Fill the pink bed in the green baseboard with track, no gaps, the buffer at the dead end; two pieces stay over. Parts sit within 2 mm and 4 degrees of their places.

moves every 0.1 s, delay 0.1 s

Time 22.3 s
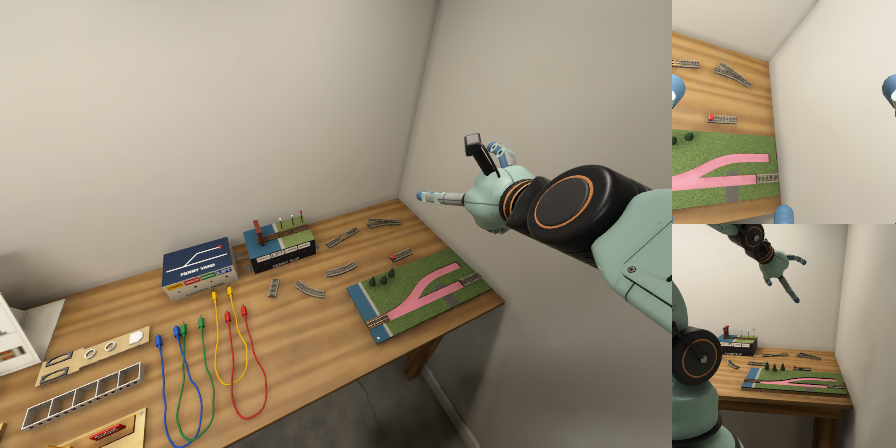C543 R563567343506550586599487500142t500418647i571541647m429541647e547514205

hold
B503502502
B510508505
B519516510
B528523515
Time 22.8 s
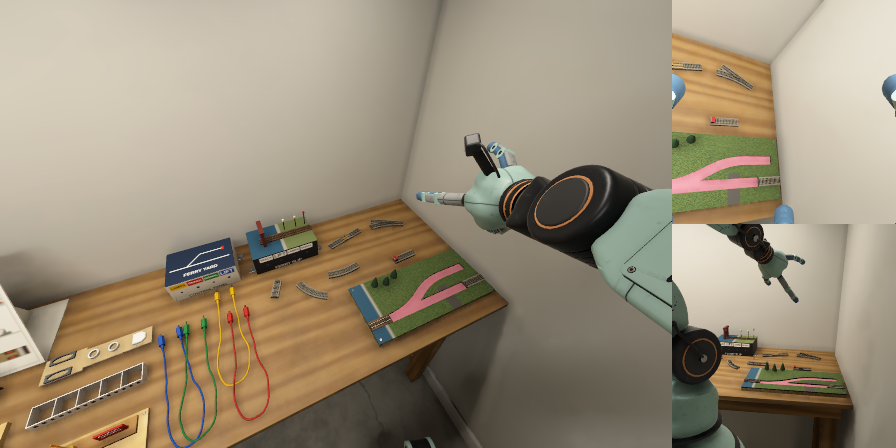C542 R563567343506550586599487500142t500418647i571541647m429541647e547514205

B535529520
B538532522
B539532522
B537531520
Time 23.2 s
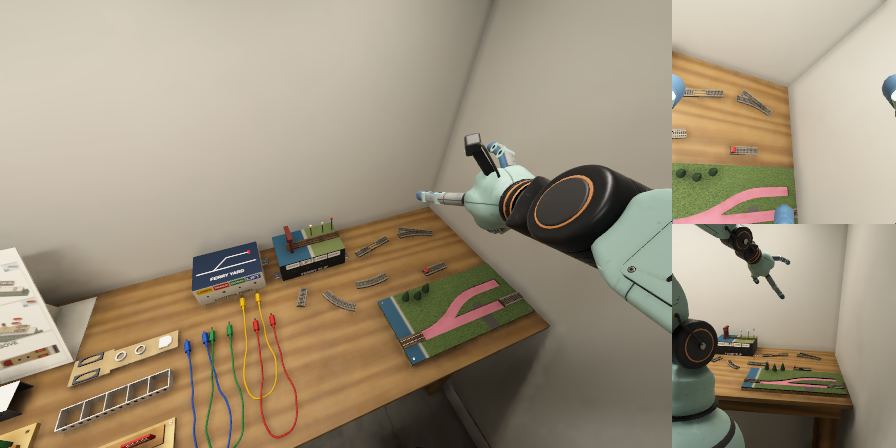C543 R563567343506550586599487500142t500418647i571541647m429541647e549514203

B533528518
B527523515
B519515511
B509506505
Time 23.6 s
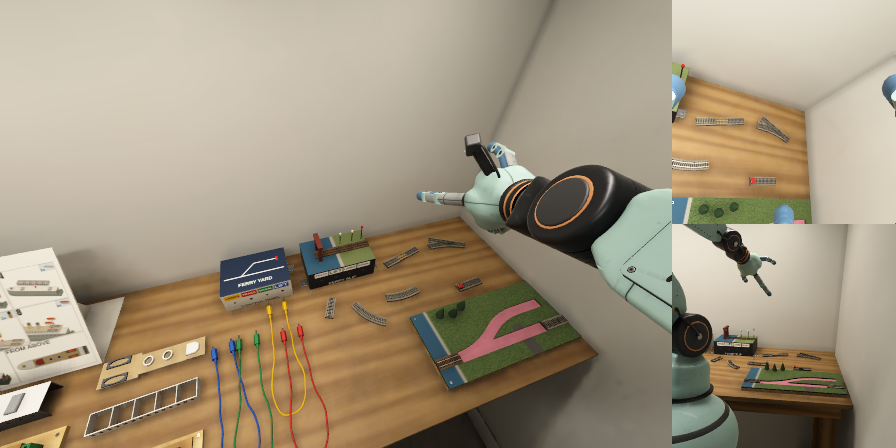C543 R563567343507550586599487500142t500418647i571541647m429541647e549514204

hold
hold
hold
hold
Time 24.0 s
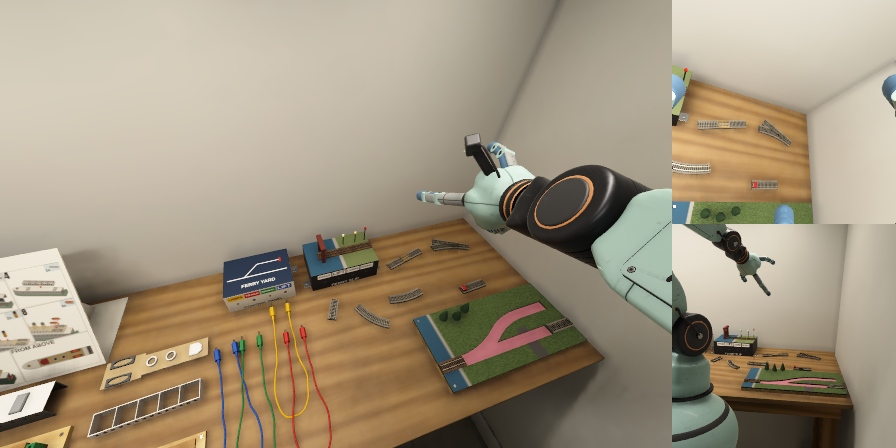C543 R563567343506550586599487500142t500418647i571541647m429541647e546514206

hold
hold
hold
hold
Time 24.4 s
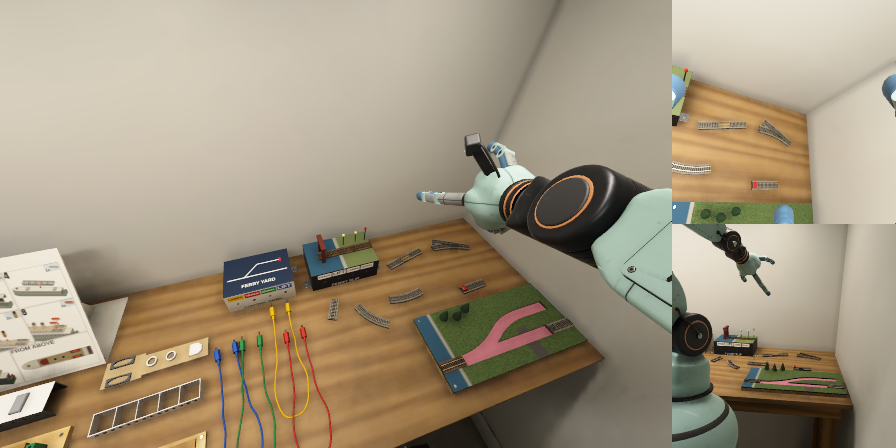C543 R563567343506550586599487500142t500418647i571541647m429541647e547514205

hold
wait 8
R499504501498498497500t500502500i498499500m502499500
R498509502496496494500t500512500i490494500m510494500
R497514504491494491500i490494500m510494500
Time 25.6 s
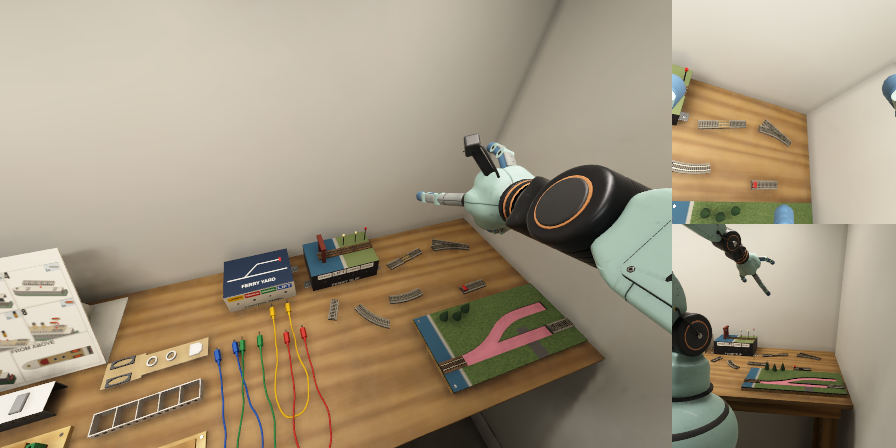C543 R563567343506551586599486501142t500419647i570541647m430541647e547514206

R497519505486493489500t500510499i491495499m509495499
R497522506483491488500t500507499i491495499m509495499
R498522505483490489500t500506500i490495500m510495500
R497524505483489490500t500506500i489494500m511494500
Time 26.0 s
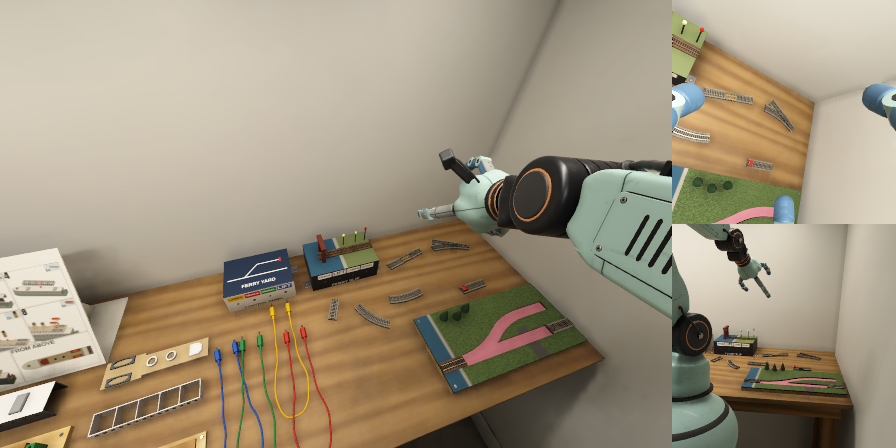C543 R562575345506565576595472516118t500432646i558533647m442533647e550511214

R497526505482488490500t500506500i489494500m511494500
R497529505483487490500t500507500i490494500m510494500
R497532505484484490500t500508500i490494499m510494499
R496538506487481490500t500508500i490494495m510494495
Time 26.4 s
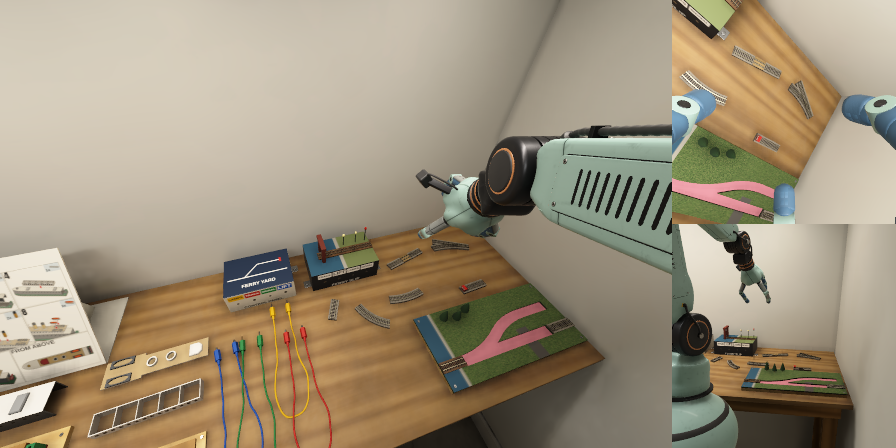C543 R560587346506582558584465541093t500440646i545526647m455526646e552508228

R496544506490478489500t500509500i490494492m510494492
R496549506494476488500t500509500i489494487m511493487
R496550505498475488500t500511496i495497494m504497494
R496551504499474488500t500512492i496498494m504498494
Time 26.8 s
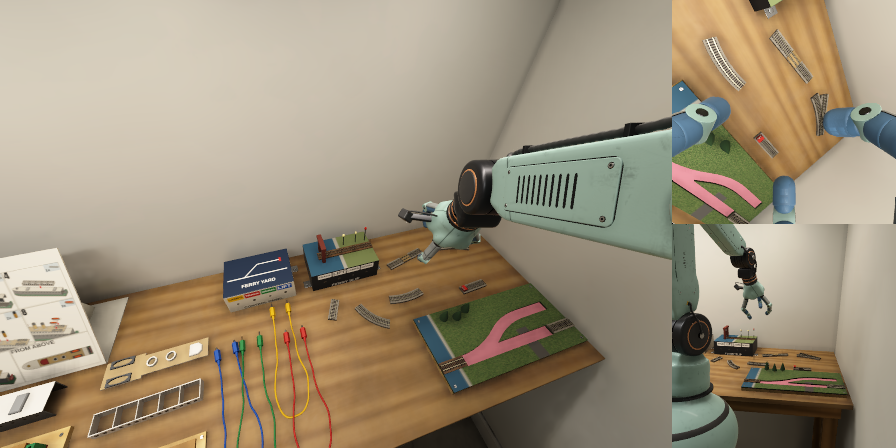C543 R559606348504589546559461570065t500451646i531518638m469518638e553507244

R496551504497474488500t500512490
R497547505493476490500
R497542505489479492500t500503495
R498538504486481494500t500502497
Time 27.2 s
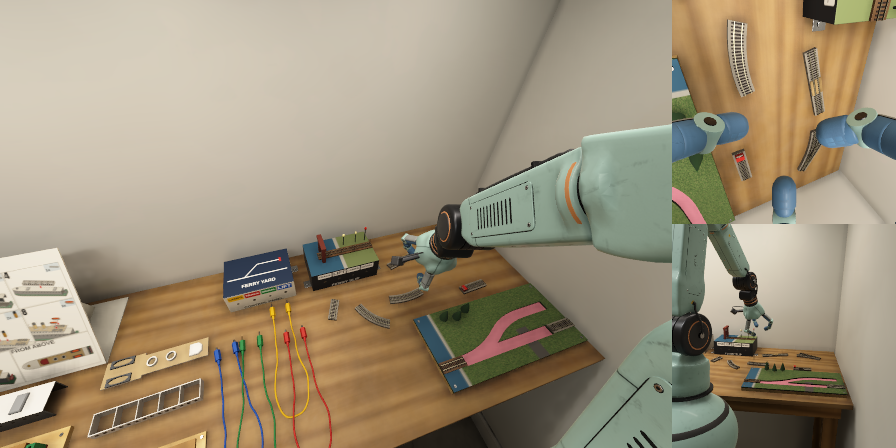C543 R557628350502591542522459588049t500466637i528516633m472516633e553510262

R498534504485483495500t500502499i499499499m501499499
R498531504484484497500t500502501i495497498m505497498
R498529503484485498500t500500499i501500500m499500500
R499530503484485499500t500500498
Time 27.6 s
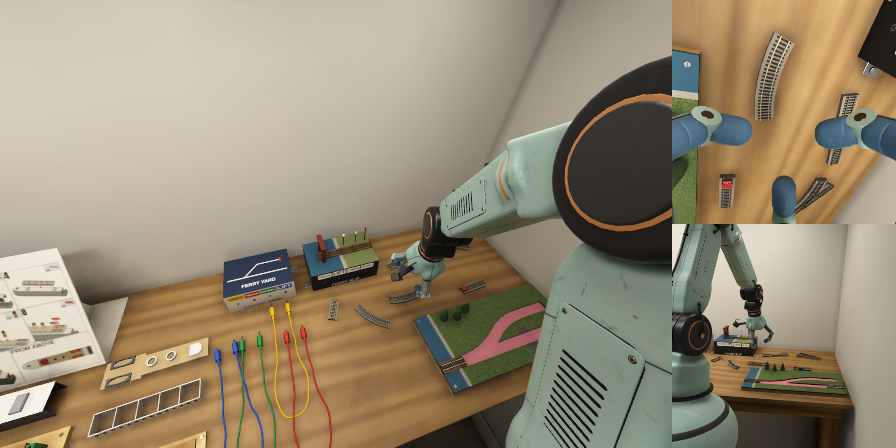C543 R556643351501598521494479598046t500468635i526515632m474515632e553517281

R500528503486486499500i503501501
R500522502491489499500m499501501
R499515500496493500500
R500508499
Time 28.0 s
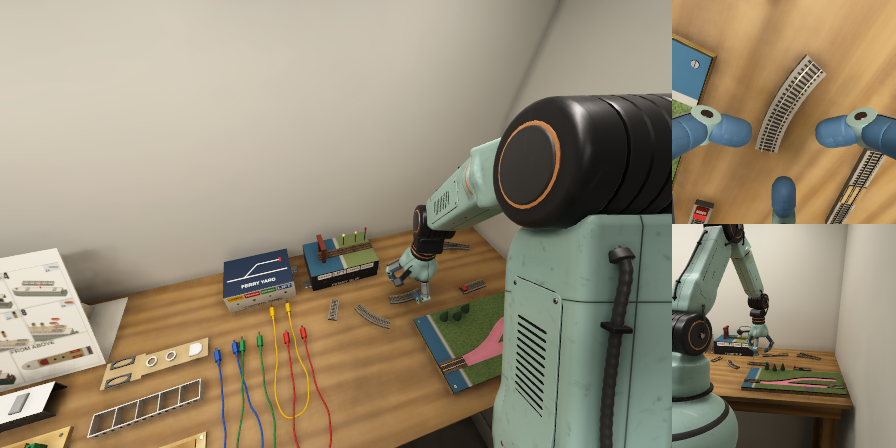C543 R556655352500600501474499596048t500468633i528516632m472516632e554526295

R501503500500499500500
R500500500
hold
hold
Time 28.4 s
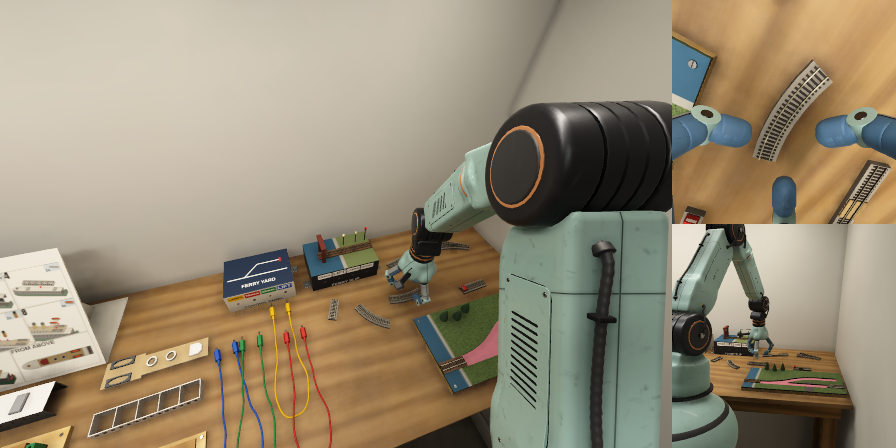C543 R556657352500600500471500596048t500468633i528516632m472516633e554527297

hold
R500503501
R500507503
R499513504
R499517503
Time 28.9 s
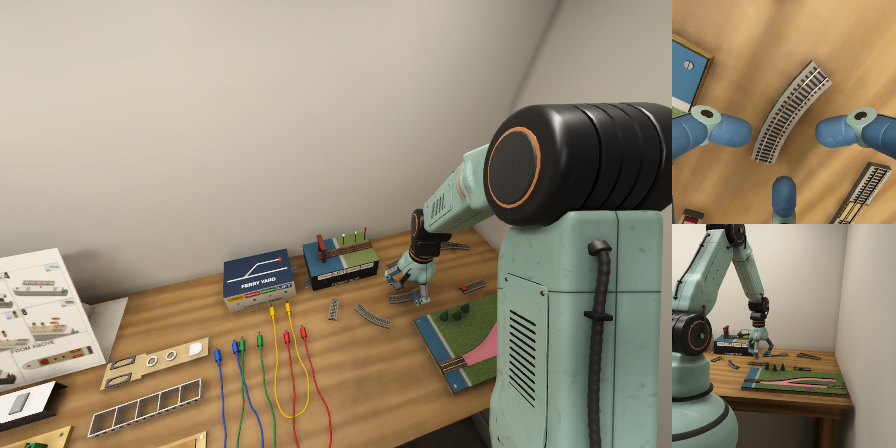C543 R556659352500600500471500596048t500468633i528516632m472516633e554528299

R500519502
R500518502
R500514501
R500508500
